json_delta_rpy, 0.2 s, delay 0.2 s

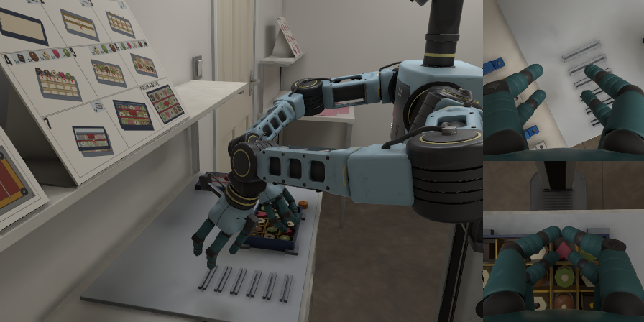R 352 38 878, -53 0 -85, 0 100 0, 0, tips 19 -11 129, 19 6 127, -19 14 131, -19 -13 130. L 461 312 943, 38 -18 -91, -42 -91 1, 48, tips 19 32 131, 19 -32 131, -19 -32 131, -19 32 131. Base. Camera 250 999 1364, 22 -92 -32, -97 -23 1

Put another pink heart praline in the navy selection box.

{"right": {"position": {"x": -0.8, "y": 0.5, "z": 0.7}, "grip": 0.16, "thumb": {"thumb_x": 0.0, "thumb_y": -3.4, "thumb_z": -0.2}, "index": {"index_x": 0.0, "index_y": 5.6, "index_z": 0.6}, "middle": {"middle_x": 0.0, "middle_y": 6.2, "middle_z": 1.2}, "ring": {"ring_x": 0.0, "ring_y": -6.1, "ring_z": 1.1}}}
